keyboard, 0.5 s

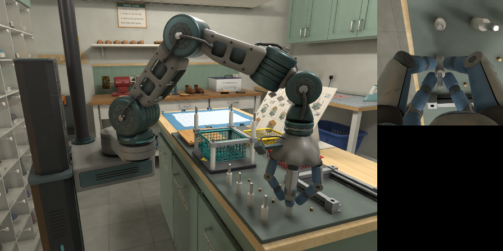R 244 323 531, 0 100 0, 46 0 89, 21, tips 0 -20 157, 20 0 158, 0 20 158, -19 0 158. Base. Camera 391, 0 26 96, 100 1 0

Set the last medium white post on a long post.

> x21 thumb 0 5 -2 index -8 0 -2 middle 0 -8 -2 ring 8 0 -2
